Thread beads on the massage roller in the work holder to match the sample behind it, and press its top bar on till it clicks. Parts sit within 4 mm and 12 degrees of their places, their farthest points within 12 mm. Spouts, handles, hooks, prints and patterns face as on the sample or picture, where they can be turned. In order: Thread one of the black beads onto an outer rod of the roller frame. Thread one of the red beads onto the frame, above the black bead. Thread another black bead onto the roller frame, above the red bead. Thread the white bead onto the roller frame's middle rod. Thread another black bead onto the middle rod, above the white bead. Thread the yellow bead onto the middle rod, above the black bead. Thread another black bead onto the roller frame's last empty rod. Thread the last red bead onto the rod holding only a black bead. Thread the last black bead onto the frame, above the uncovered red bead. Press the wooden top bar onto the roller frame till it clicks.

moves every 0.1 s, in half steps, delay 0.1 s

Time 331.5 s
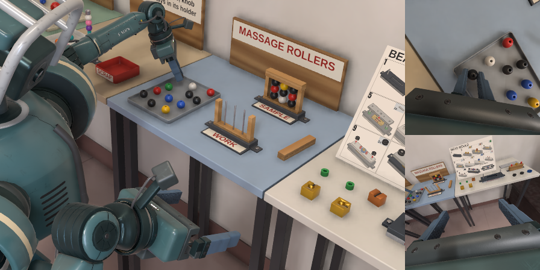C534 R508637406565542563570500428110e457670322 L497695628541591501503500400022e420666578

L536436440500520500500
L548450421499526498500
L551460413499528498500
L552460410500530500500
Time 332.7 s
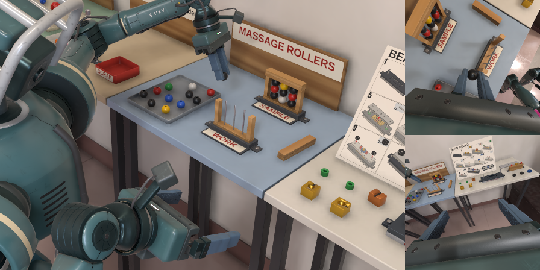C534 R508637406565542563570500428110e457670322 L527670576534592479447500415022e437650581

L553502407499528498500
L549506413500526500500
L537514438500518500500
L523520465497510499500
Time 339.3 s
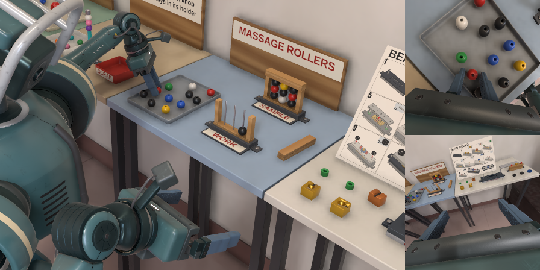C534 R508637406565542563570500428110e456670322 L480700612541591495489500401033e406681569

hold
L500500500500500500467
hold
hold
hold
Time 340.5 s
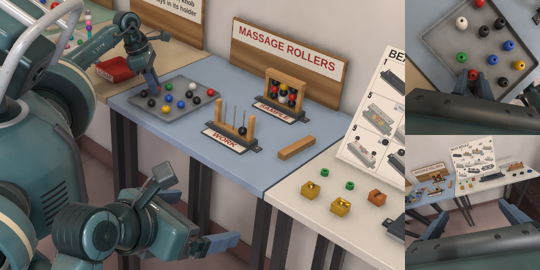C534 R508637406565542563570500428110e456670322 L481697612541591495489500401022e407680569

L528430474500508500500
L546438454500516500500
L563454438500522500500
L571464431500524500500
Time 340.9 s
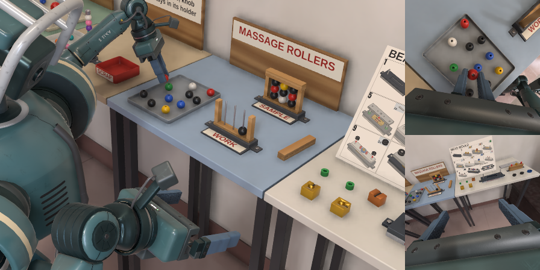C534 R508637406565542563570500428110e456670322 L489685603540591491479500402022e412675574

L572462428500524500500
L571462429499524498500
L571464429499526498500
L572466428499526498500
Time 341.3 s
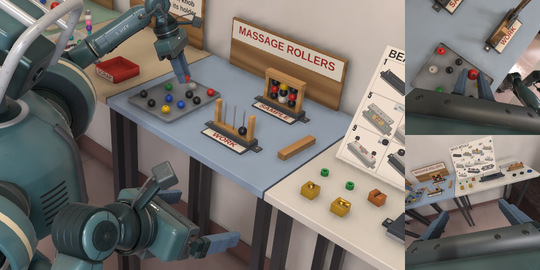C534 R508637406565542563570500428110e456670322 L504678588537591484461500408022e421668578

L572468428500524500500
L574474427500524500500
L574482427499524498500
L575492425499524498500
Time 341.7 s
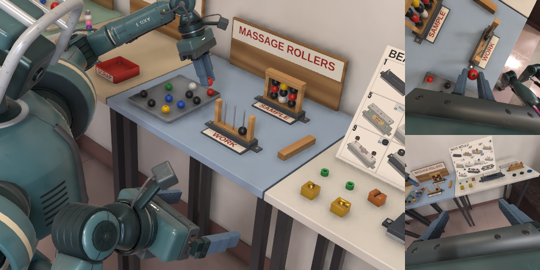C534 R508637406565542563570500428110e456670322 L517673574534592479448500415022e430659581

L574498425499524498500
L572504428499524498500
L568506434499522498500
L550514452499516498500
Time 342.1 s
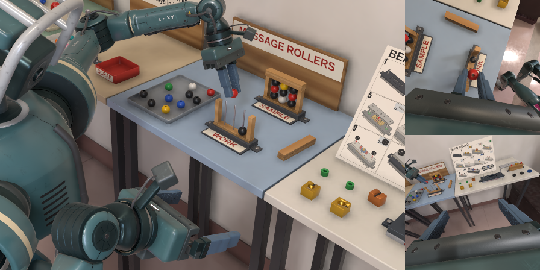C534 R508637406565542563570500428110e456670322 L534673556529591472432499426022e445641580

L528520474e524488495
L512516491
hold
hold
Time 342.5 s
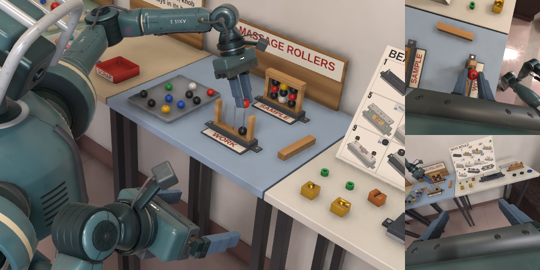C534 R508637406565542563570500428110e457670322 L538676553529591471430499428022e448640580

hold
L500506500
L499514498
L499520498
L500526500
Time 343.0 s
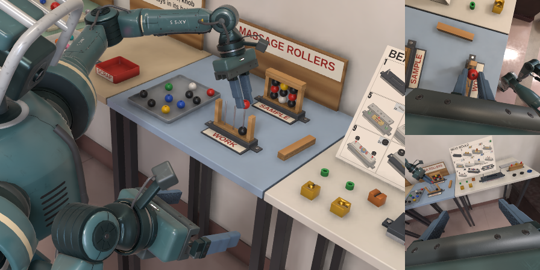C534 R508637406565542563570500428110e457670322 L538678552529591471430500428022e448640580

L500544500
L500558500
L500554500
L500536500502502499500
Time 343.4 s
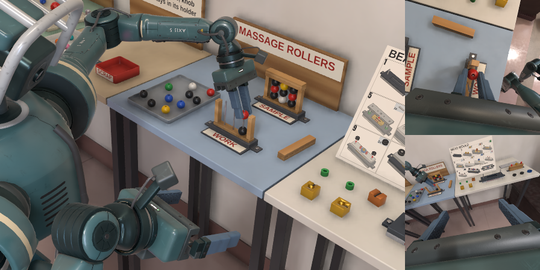C534 R508637406565542563570500428110e457670322 L538686552529591471430499428022e447642580

L498518501
L498506501500500500500
hold
hold
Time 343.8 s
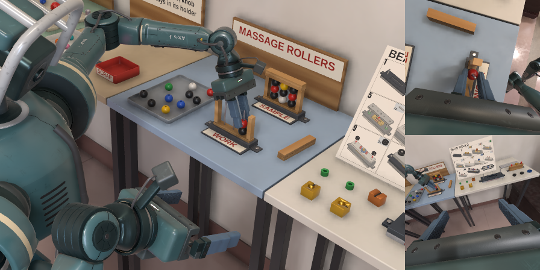C534 R508637406565542563570500428110e457670322 L538691553529591471430500429022e447642580

L500500500500500500511
hold
hold
hold
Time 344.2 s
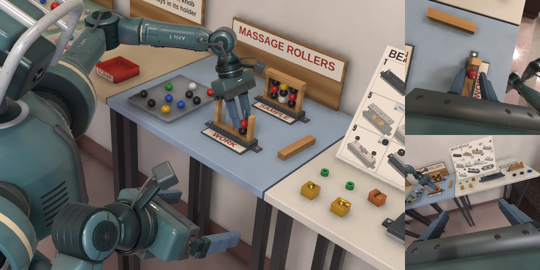C534 R508637406565542563570500428110e457670322 L538691553529591471430500429033e447642580

L500490500
L502476499
L502452499
L500424500
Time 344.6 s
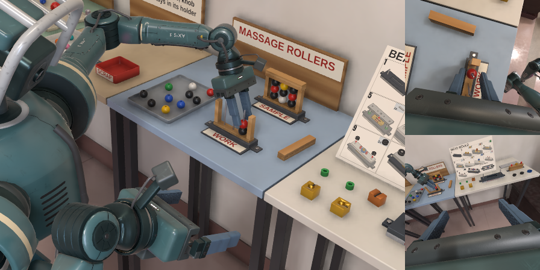C534 R508637406565542563570500428110e457670322 L538686553529591471430500429033e447642580

L490420517500494500500
L472438548500484500500
L454468574500474500500
L446490586498470501500
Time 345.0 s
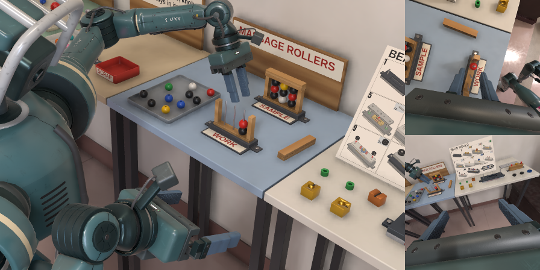C534 R508637406565542563570500428110e457670322 L533673561532591475437500422033e442644581

L443506590498470501500
L441516590500468500500
L443528590500468500500
L446538586501468502500
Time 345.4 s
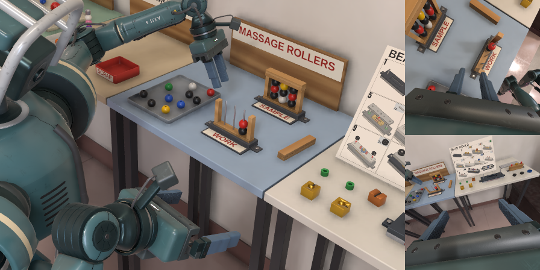C534 R508637406565542563570500428110e457670322 L521675580538591481457500410033e432658581

L448546585501468502500
L447548584501468502500
L448550581500472500500e461536488
L451552576500476500500
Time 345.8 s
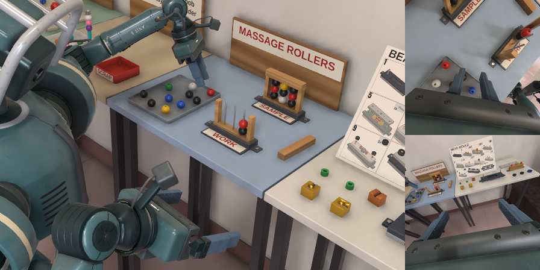C534 R508637406565542563570500428110e457670322 L510684598541591490477499403033e424668578

L460546561502484499500
L472536543503492501500
L486520523
L493510509
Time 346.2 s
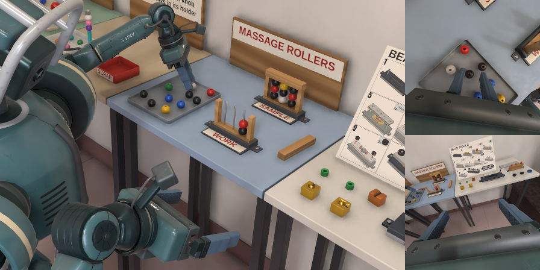C534 R508637406565542563570500428110e456670322 L504692608542591494485500401033e420671577

hold
L500500500
hold
L502508499
L501522497
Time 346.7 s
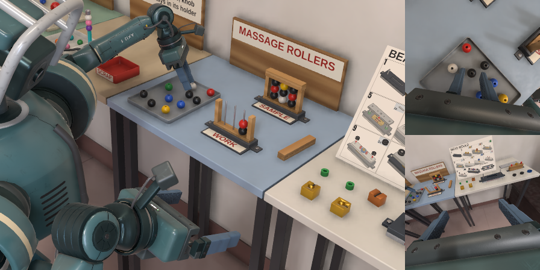C534 R508637405565542563570500428110e457670322 L504693608541591494485500401033e420672577

L499534498
L499538498
L499532498
hold
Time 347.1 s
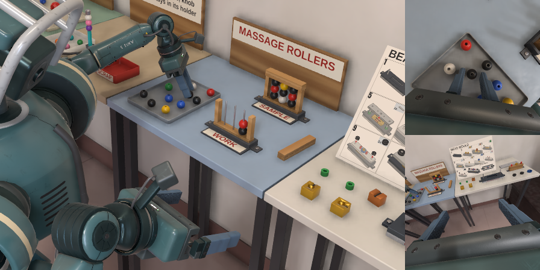C534 R508637406565542563570500428110e456670322 L504700608541591494485500401033e418674576

hold
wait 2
L500500500500500500467
hold
hold
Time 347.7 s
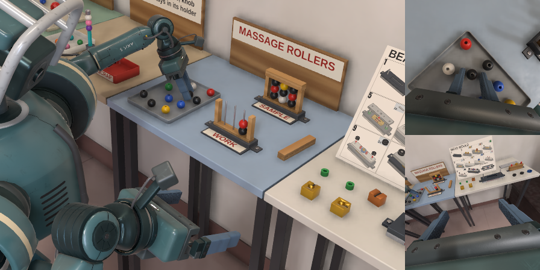C534 R508637406565542563570500428110e457670322 L504700608541591494485500401033e418674575

hold
hold
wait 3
L501484502
L504464499
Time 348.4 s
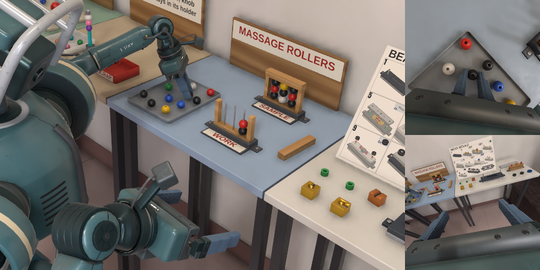C534 R508637406565542563570500428110e457670322 L504700608541591494485500401022e418674576

L512438482500506500500
L524422462500512500500
L539424441500522500500
L549436424499528498500
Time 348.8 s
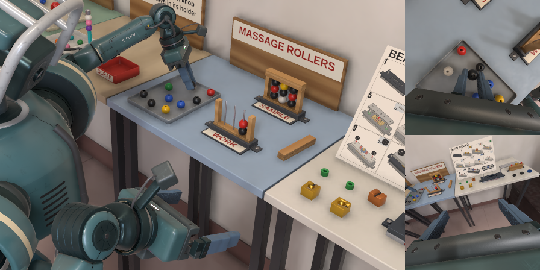C534 R508637406565542563570500428110e457670322 L507687603541591492479501402022e423668578

L555446416499530498500
L556448413498530501500
L557454410498532501500
L559466410499532498500
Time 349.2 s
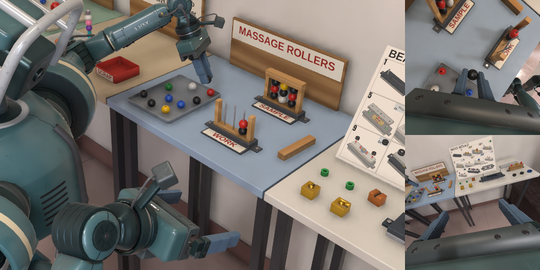C534 R508637406565542563570500428110e457670322 L518676585538591483459500409022e432658581

L560480407499532498500
L561492405499530498500
L559500405499530498500
L555506411499528498500
